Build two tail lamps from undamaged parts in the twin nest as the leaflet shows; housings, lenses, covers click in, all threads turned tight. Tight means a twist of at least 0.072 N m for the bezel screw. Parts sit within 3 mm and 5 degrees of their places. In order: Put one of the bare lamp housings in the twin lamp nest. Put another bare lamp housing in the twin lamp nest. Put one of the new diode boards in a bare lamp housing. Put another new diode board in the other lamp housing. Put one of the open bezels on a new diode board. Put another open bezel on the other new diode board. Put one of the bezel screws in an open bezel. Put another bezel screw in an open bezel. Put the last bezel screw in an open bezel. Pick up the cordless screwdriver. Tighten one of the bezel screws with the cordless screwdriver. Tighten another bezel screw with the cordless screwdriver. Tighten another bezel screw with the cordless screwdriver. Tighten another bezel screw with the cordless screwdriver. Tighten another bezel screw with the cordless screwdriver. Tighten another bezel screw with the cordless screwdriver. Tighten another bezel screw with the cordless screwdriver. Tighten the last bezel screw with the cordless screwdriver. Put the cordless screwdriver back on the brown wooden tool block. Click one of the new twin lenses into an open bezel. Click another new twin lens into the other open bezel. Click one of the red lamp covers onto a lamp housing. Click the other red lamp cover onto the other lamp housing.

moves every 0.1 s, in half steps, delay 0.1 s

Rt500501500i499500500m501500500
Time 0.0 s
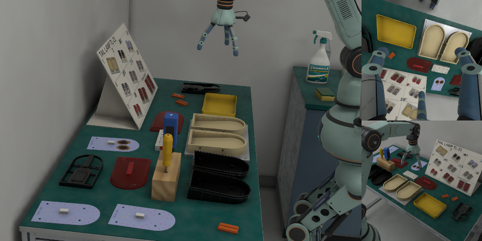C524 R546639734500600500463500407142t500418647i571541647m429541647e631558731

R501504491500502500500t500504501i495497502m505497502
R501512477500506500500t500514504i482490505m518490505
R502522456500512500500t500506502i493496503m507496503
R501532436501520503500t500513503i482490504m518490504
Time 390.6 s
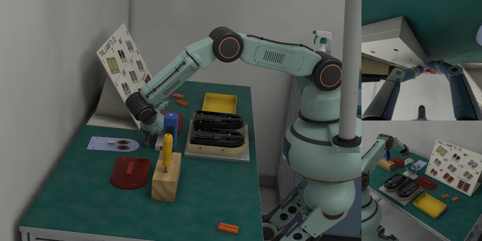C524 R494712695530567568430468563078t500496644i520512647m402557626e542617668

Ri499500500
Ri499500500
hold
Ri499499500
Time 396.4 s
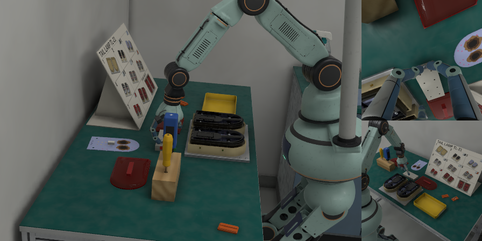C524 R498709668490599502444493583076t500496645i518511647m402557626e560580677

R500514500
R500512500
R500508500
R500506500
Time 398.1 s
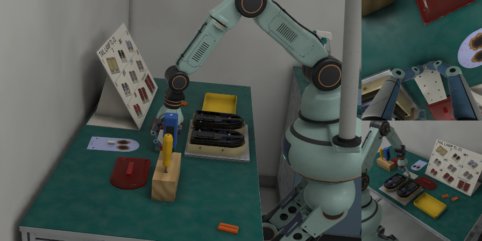C524 R498712670490600502444493583076t500496645i518511647m402557626e558582678

R499498502
hold
hold
hold
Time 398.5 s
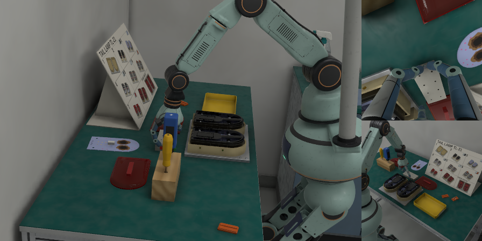C524 R498712670490600502444493583076t500496645i518511647m402557626e558582678

R502500501
R501498503
hold
R501498503
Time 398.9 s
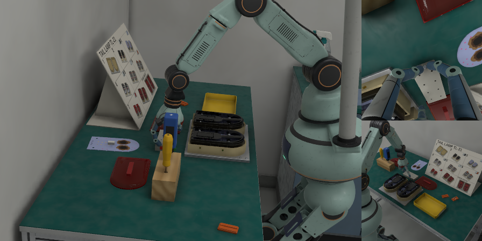C524 R498712671490600502444493583076t500496645i518511647m402557626e558581678

R501498503
R499498504
hold
hold
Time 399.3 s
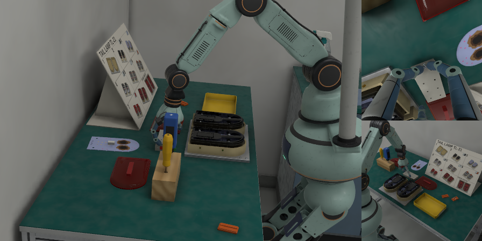C524 R498711671490600502444493583076t500496645i518510647m402557626e559581678

hold
hold
R501500503
hold
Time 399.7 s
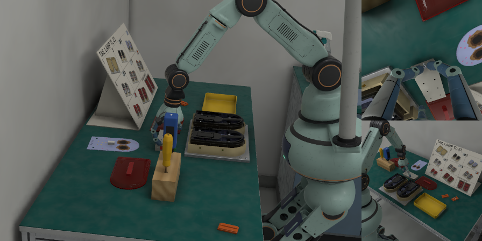C524 R498711671490600502444493583076t500496645i518510647m402557626e559581678

hold
R501500503
hold
hold
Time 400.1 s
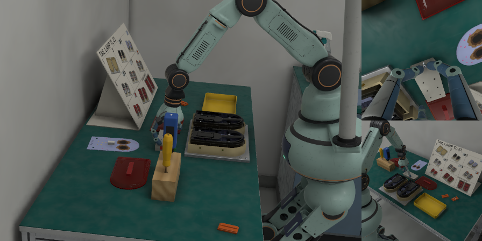C524 R498711672490600502444493583076t500496645i518510647m402557626e559581679

hold
hold
R499500497
hold
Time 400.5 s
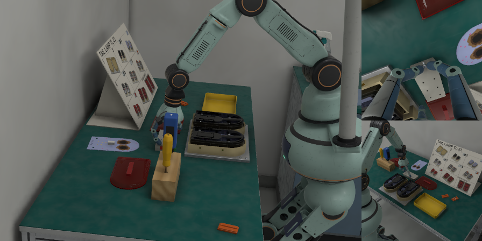C524 R498711672490600502444493583076t500496645i518510647m402557626e559581679

R499498494
R499498494
R501492496
R501488498
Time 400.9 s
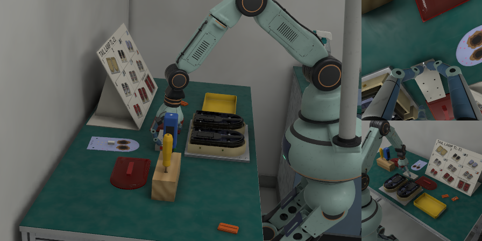C524 R498711671490600502444493583076t500496645i518510647m402557626e559581678

R500486500
R501488503
R503488509
R506490513
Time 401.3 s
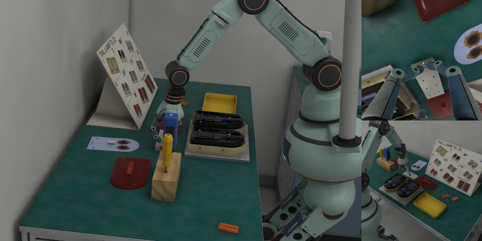C524 R499708672490599502444493583076t500496645i518510647m402557626e561579679

R505494508
hold
hold
hold
hold
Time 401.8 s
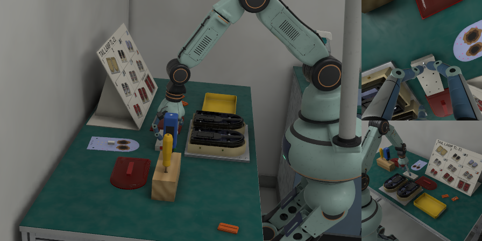C524 R499707673490600502444493583076t500496645i518510647m402557626e561578679

R502490501500496500500
R504478501500490500500
R507474500501474498500
R510474499503458495500
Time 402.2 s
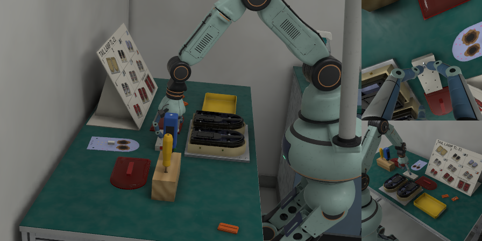C524 R500703673490600501437493577076t500496645i518510647m402557626e563576680

R513478499505446496500
R516484498505442496500
R517488499503440495500
R517490499503438495500
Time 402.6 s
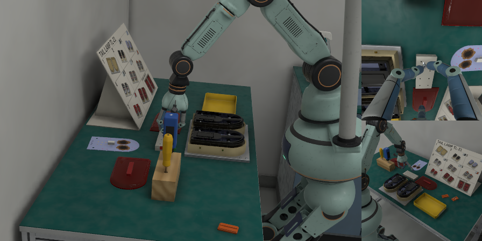C524 R504700672493600501410494544076t500496645i518510647m402557626e566573680

R517492499503438495500
R516492498503440495500
R516494498503440495500
R517494499503438495500
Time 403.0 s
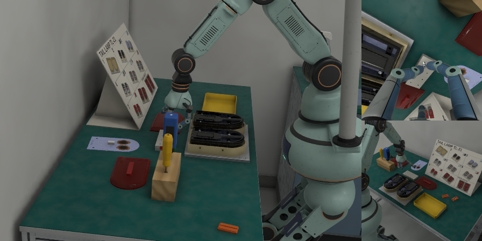C524 R507698672496600501400496499076t500496645i518510647m402557626e568571680

R517496499501438496500
R517496499501440496500
R517496499501438496500
R517496497501438496500
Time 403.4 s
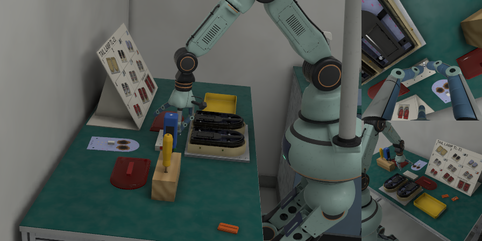C524 R511697672499600500411499454076t500496645i518510647m402557626e570570680

R518498498501438496500
R517498499501438496500
R514498500498440496500
R516496498498440496500
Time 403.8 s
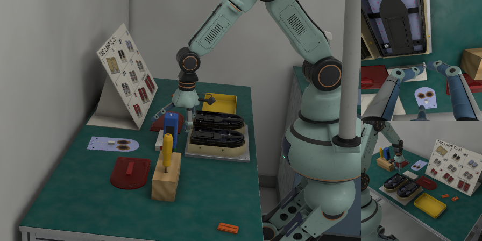C524 R515696672502600500442501419076t500496645i518510647m402557626e571569680

R517496499498440496500
R517498499498438496500
R517500499498438496500
R517500499496438495500
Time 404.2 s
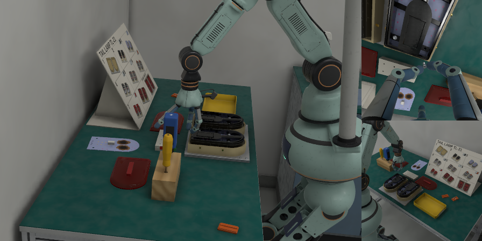C524 R519696671505600500485501401076t500496645i518510647m402557626e572567680

R517500499496440495500
R516500498495440497500
R516502498495440497500
R516506498495442497500
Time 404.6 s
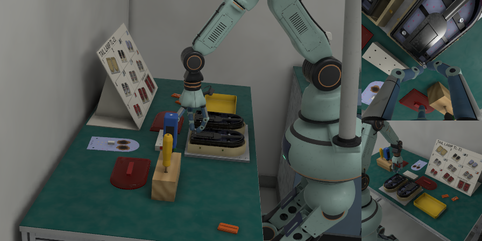C524 R522696671508600499531497405076t500496645i518510647m402557626e573567680

R513512499497452498500
R510516499497464498500
R506518502498480499500
R502518501
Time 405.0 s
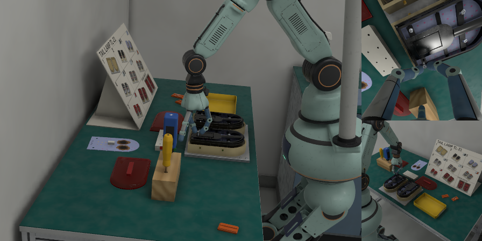C524 R525699671510599499555494417076t500496645i518510647m402557626e571568680

R500512500
R500506500500500500500
hold
hold
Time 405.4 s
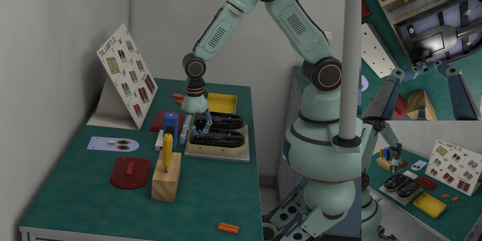C524 R525701671510599499556494417076t500496645i518510647m402557626e570569680

hold
R500504500
R501508498
R499508497
R499506497
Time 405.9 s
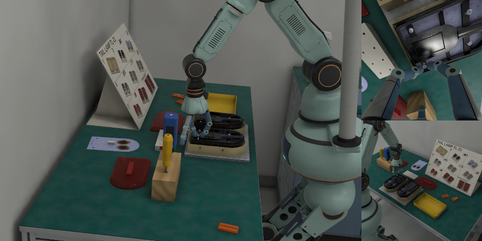C524 R525702671510599499556494417076t500496645i518510647m402557626e570570679

hold
R501502498
R500502500
R500502500
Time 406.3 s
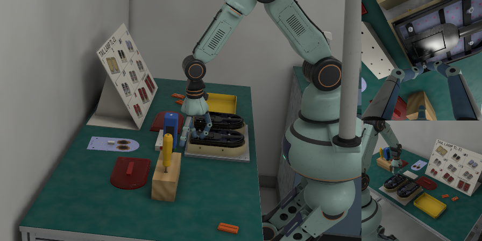C524 R525703670510599499556494417076t500496645i518510647m402557626e569570679

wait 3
R498502499
R498504499
hold
R501502498
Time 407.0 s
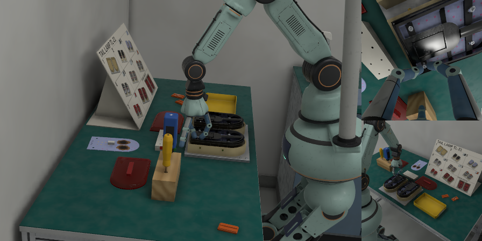C524 R524703670510599499556494417076t500496645i518510647m402557626e569570679

R501502498
R498502499
R498502499
hold
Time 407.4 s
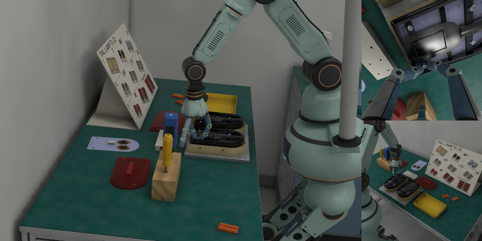C524 R524704670510599499556494417076t500497644i518510647m402557626e568571679

hold
hold
R500502500
hold
R499504502
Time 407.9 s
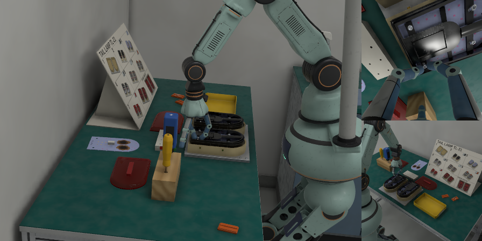C524 R525704670510599499556494417075t500497644i518510647m402557626e568571679

hold
hold
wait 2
Rt500498501i501500500
Rt500497502
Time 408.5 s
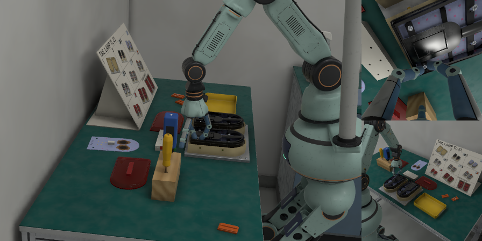C524 R525704670510599499556494417075t500498643i518510647m402557626e568571679

hold
Ri501501500
R500502500
hold
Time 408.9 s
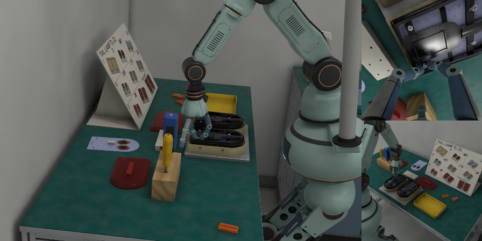C524 R525704670510599499556494417076t500498644i519511647m402557626e568571679

hold
hold
hold
R500490500t500496502
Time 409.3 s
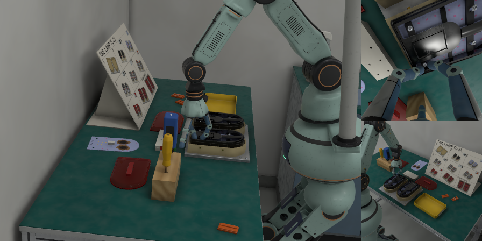C524 R525704670510599499556494417076t500498644i520511647m402557626e568571679

R500478500t500494502
R500462500t500497501
R500452500t500501500i501500500
R500458500t500503499i501501500
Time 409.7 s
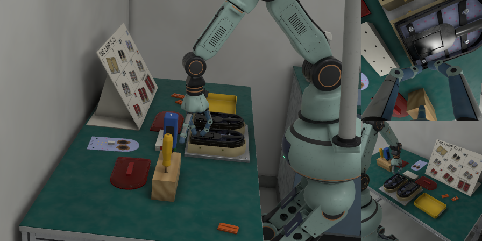C524 R524697670510600499556494417079t500493646i520511647m402557626e573567680

R500474500
hold
hold
R500500500
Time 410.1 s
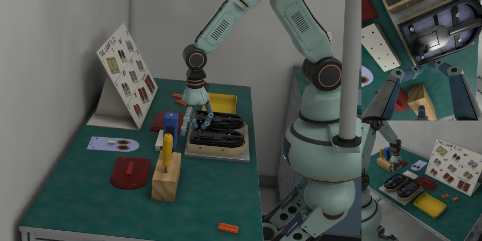C524 R524693670510599499556494417079t500495645i521512647m402557626e575565680

hold
Rt500489502i510506500m504498504
Rt500482500i515508499m515491513
Rt500481501i515508500m522487518
Rt500478501m522487516
Rt500477501i505503500m525486513
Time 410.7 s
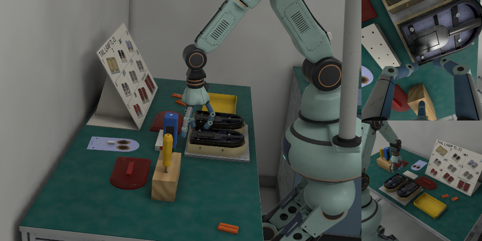C524 R524693670510599499556494417089t500478646i534520647m417548640e575565680

Rm522487509
Rm518490506
Rm514492503
Rt500499500m511494501
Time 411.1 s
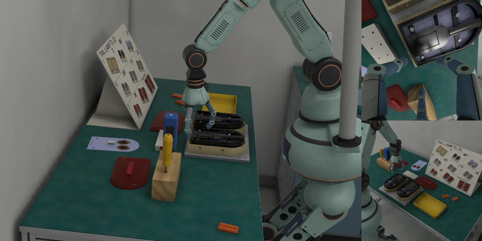C524 R524693670510599499556494417086t500458647i537521647m442534651e575565680

Rm508495499
Rm507496499
Rm507496498
Rm508496498
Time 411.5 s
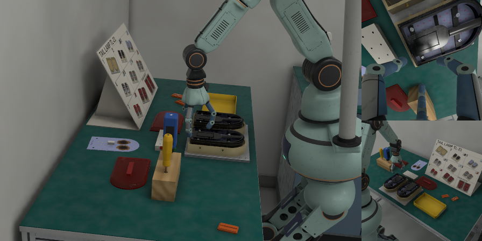C524 R524693670510599499556494417078t500457647i537522647m452528650e575565680

R498498499m492505497
R495488497500502500500m499500497
R489476491500504500500t500501500i499499500m498501498
R470462476501512503500t500510498i487492497m515491498
